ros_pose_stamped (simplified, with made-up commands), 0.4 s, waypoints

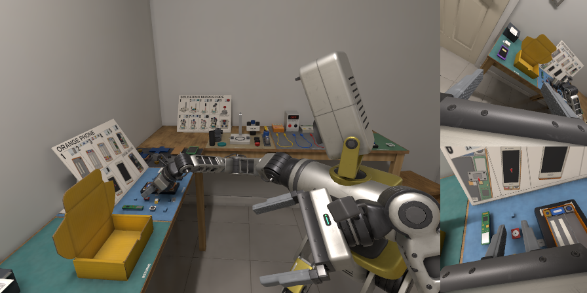R 389 -606 822, 55 -54 -63, -70 -72 0, 29. L 427 41 1034, 56 -71 -42, -57 -70 43, 110. Camera 686 258 1322, -58 -74 -34, -78 62 -2
right_pose: {position: {x: 0.3893, y: -0.6063, z: 0.8216}, orientation: {x: 0.837, y: -0.339, z: 0.398, w: 0.163}}
right_gripper: {position: 0.0290}
left_pose: {position: {x: 0.4274, y: 0.0411, z: 1.0341}, orientation: {x: 0.825, y: -0.170, z: 0.413, w: 0.347}}
left_gripper: {position: 0.1100}

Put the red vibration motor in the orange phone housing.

right_pose: {position: {x: 0.3894, y: -0.6064, z: 0.8097}, orientation: {x: 0.839, y: -0.332, z: 0.399, w: 0.160}}
